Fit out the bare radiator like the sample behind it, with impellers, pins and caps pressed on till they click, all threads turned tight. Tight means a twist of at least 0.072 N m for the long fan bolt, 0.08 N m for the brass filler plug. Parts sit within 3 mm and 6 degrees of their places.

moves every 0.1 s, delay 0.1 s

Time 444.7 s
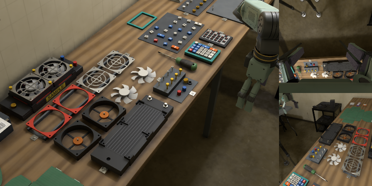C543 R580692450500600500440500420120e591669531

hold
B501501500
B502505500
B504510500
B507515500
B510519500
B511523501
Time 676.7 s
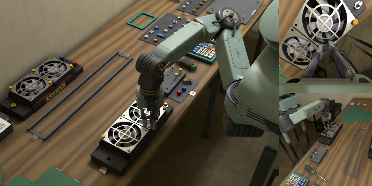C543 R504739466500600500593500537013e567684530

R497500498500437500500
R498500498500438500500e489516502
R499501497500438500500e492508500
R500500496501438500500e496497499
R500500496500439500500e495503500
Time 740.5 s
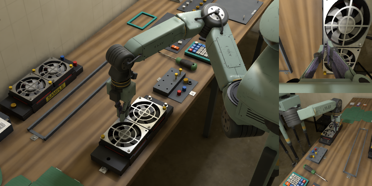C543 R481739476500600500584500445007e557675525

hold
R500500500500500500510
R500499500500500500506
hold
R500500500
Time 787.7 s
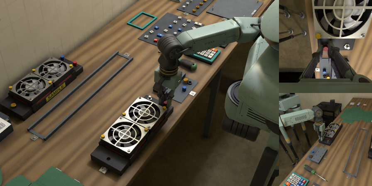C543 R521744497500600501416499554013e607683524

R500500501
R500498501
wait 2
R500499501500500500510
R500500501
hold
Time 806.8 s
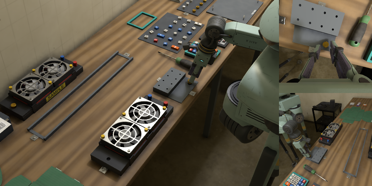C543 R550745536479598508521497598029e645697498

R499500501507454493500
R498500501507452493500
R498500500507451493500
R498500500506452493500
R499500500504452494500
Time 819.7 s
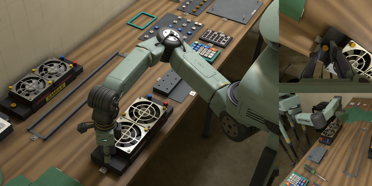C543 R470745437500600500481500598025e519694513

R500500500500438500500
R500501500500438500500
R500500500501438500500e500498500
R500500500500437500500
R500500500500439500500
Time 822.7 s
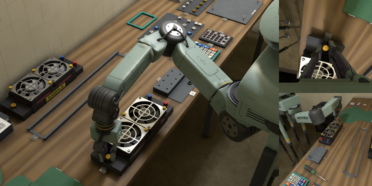C543 R471745437500600500412500547018e522682511

R499500500500562500500e501496499
R499500500500561500500e499503501
R499500501500562500500e500500500
R499500501500561500500e499504501
R499500501500562500500e500501500
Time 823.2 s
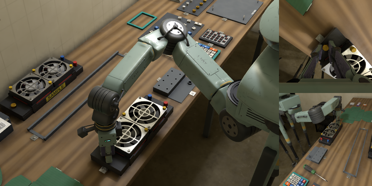C543 R470746437500600500504500600018e522682511

R499500501500563500500e502494499
R499500501500562500500e500500500
R499500501500562500500e501498500
R500500501500562500500e500503501
R500500501500561501500e501500501
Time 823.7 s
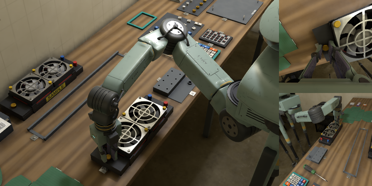C543 R470746437500600500592500540018e522681511

R500500501500557500500
R500500501500536500500
R500500501500515500500
hold
hold
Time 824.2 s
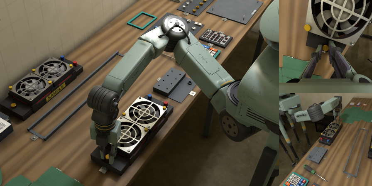C543 R470746437500600500597500475018e522678510

R500500501500500500510
R500500501500500500507
hold
hold
R500499499500495500500
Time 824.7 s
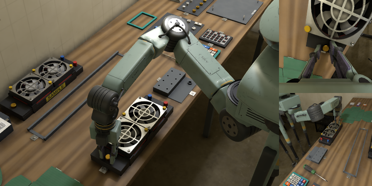C543 R470746437500600500597500474025e523678510

R500500499500475500500
R500500500500452501500e496517504
R500501500500440500500
R500500500501439500500
R500500500501438500500e494519502
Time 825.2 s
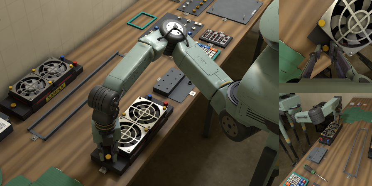C543 R470746437500600500591500541025e521685512

R500500500500438500500
R500500500500438500500
R500500500500439500500
R501500499500438500500
R500501500500439500500e495516499
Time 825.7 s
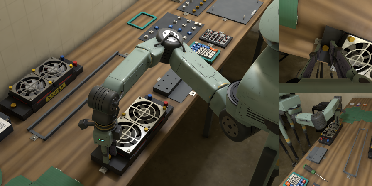C543 R470745437500600500514500599025e519693513

R500500500500438500500
R500500500500438500500e499505500
R500500500500438500500e501496500
R500500500500439500500
R500500500500438500500
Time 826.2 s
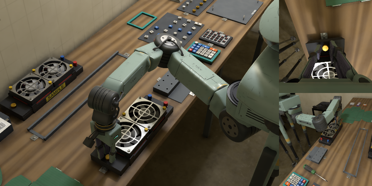C543 R470745437500600500412500547025e518697513

R500500500500438500500e501496500
R500500500500437500500
R500500500500438500500
R500501500500438500500e500499500
R500500500500438501500e502493500
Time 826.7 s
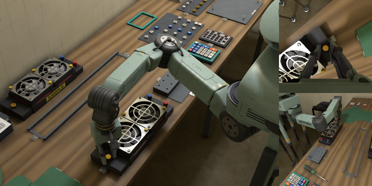C543 R470746437501600500419500441025e517698513

R500499500500438501500
R500500500500442500484
R499500501501462500500
R500500500501486500500
hold
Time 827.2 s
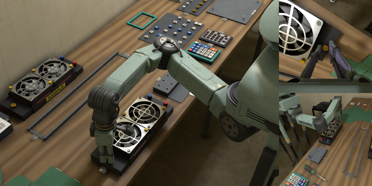C543 R470746437500600500495500400019e517700512

hold
R500500500500500500500
hold
hold
R500500500500504500500
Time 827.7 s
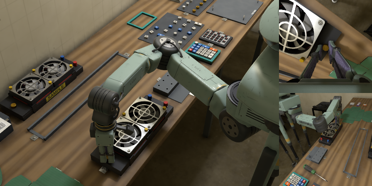C543 R470746437500600500495500400018e517700512

R500500500500525500500
R500500500500547500500
R500500500500560500500
R500500500499562500500
R500500500500562500500
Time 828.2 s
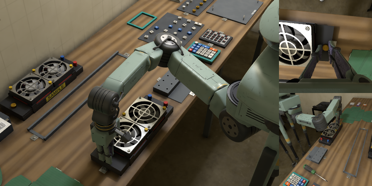C543 R470746437500600500434500425018e519694513

R500500500500561500500
R500500500500562501500
R500500500500563501500
R499500500500562500500
R499500500500563500500
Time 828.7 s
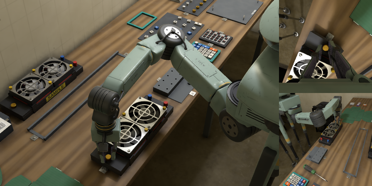C543 R470746437500600500404500526018e521685512

R499500500500562501500e505484498
R499500500500562501500e501498500
R499500500500563501500e500500500
R499500500500561500500e501496499
R499500500500562500500e500499500
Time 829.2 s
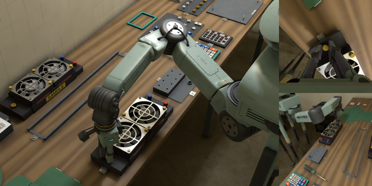C543 R471746437500600500482500598018e522681511

R499500501500562500500e501497499
R499500501500561500500e499503500
R499500501500563500500e500499499
R499500501500562500500e499502500
R499500501501563500500e500499500
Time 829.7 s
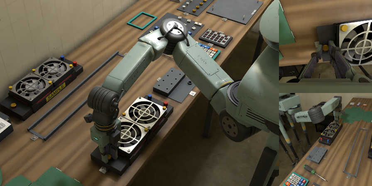C543 R470746437500600499581500559018e522681511

R499500501501561500500
R500500501500558500500e504484495
R500500501500536500500
R500500501501515500500
hold
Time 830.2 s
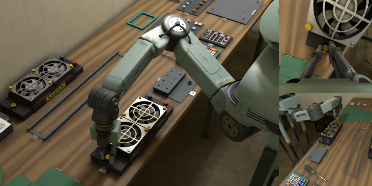C543 R470746437500600500597500475018e523677510

hold
R500500501500499500510
R500500501500499500507
hold
hold
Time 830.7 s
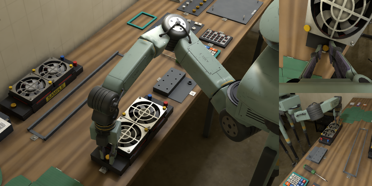C543 R470746437500600500597500475025e523677510

R500499500500496500500
R500500500500475500500
R500500500500453500500
R500500499500440500500e494522505
R500500499500439500500
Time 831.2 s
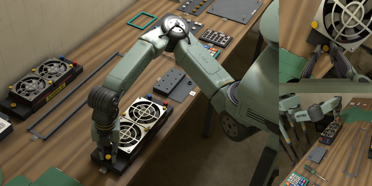C543 R470746437500600500598500519025e522682511

R500500500500438500500
R500500500501438500500
R500500500500438501500
R500501500500438500500e495519502
R500501501500438500500
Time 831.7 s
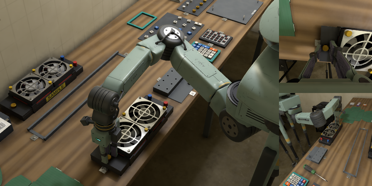C543 R470746437500600500525500597025e519692513

R500500500500439500500
R500500500501439500500
R500500499501438500500
R500500499500437500500
R500500500500437500500e501500501
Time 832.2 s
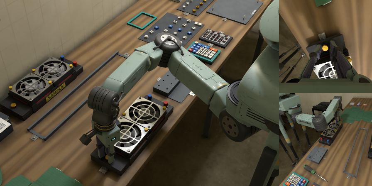C543 R470746437500600500424500565025e517699512

R500500501500438500500
R500500501500439500500
R500501500500438500500e501496500
R500500500500439500500
R500499500501438500500
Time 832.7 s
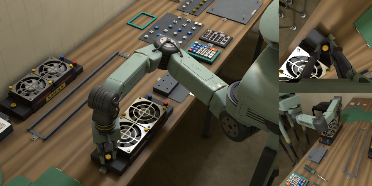C543 R470746437500600500404500471025e518698513

R500500500500439500500e500501500
R500500500500438500500e502493500
R500500500500442500484
R500500500500462500500
hold
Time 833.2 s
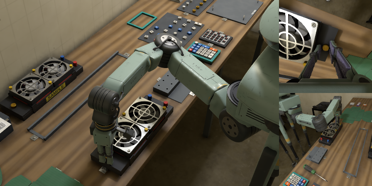C543 R470746437500600500490500400022e517699513

hold
hold
hold
hold
hold
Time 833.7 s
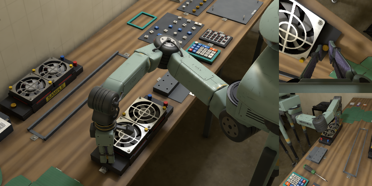C543 R470746437500600500495500400019e517699513

R500500500500504500500
R500500500500525500500
R500500500500547500500
R500500500500559500500
R500500500500562500500
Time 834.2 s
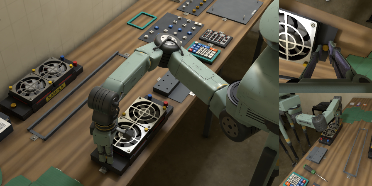C543 R470746437500600500452500412018e518695513

R500500500500562500500
R500500500500561500500
R500500500500562500500
R500500500500561500500
R500500500500563501500
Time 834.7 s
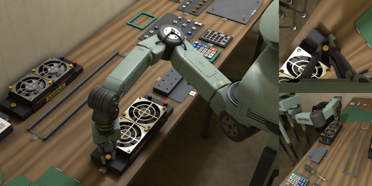C543 R470746437500600500400500505018e521686512

R499500500500561501500
R499500500500561500500e501494499
R499500500500562500500e500499500
R499500500500562501500e500501500
R499500500500561501500e500502501
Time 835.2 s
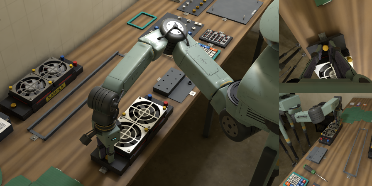C543 R470746437501600500451500587018e522681511

R499500500500562500500e501498500
R499500500500561500500e499502500
R499500500500563500500e501498500
R499500501500562500500e500499500
R499500501500564501500e501499500
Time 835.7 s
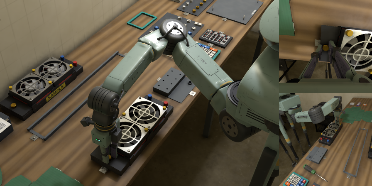C543 R470746437500600500564500577019e522681511

R500500501500564500500
R500500500500564500500
R500500501500559500500e505480494
R500500500500539500500
R500500500500517500500
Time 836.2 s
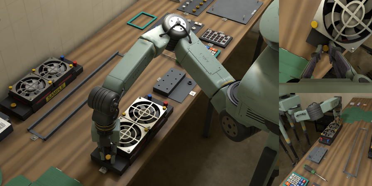C543 R470746437500600500598500482019e524675509

hold
hold
R500500500500501500510
R500500500500501500508
hold
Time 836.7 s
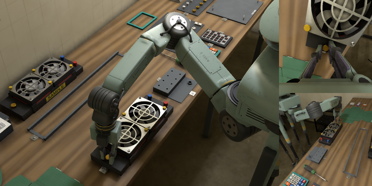C543 R470746437500600500597500475022e524675509

hold
R500499500
R500495500e499503501
R500489500e498507502
R500483500e498509503
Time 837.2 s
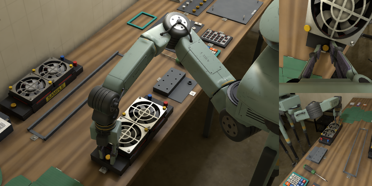C543 R470745437500600500597500475026e524676510

R500477500e500501500
R500467500e503490497
R502458500e505483494
R509455498e508481495
R518460494500500500540e511481496
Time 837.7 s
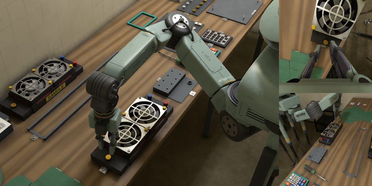C543 R471728437500600500597500475026e526671509

R529474491500500500540e513485500
R536490489500500499540e513491503
R533498490500500499540e510494503
R525501493500500499540e507496502
R512501496500500499540e503498501
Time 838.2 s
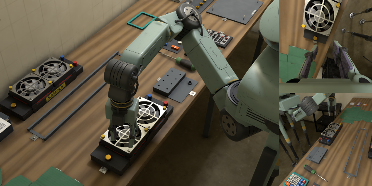C543 R486719432499600500597501475054e532666510

R504501499500500499532
hold
R500500500500500500500
hold
hold
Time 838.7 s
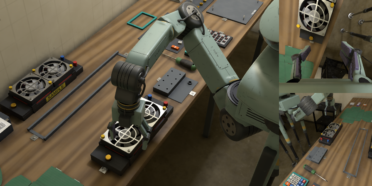C543 R488719431500600500597500475090e532666510

hold
hold
hold
hold
hold
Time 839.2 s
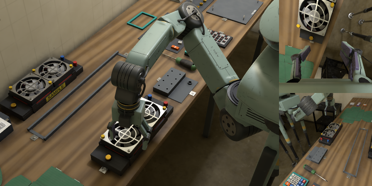C543 R488719431500600500597500475090e532666510

hold
hold
hold
hold
hold
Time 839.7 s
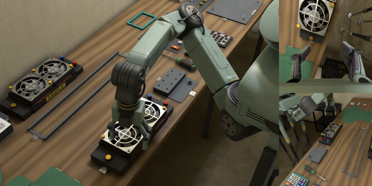C543 R488719431500600500597500475090e532666510

done
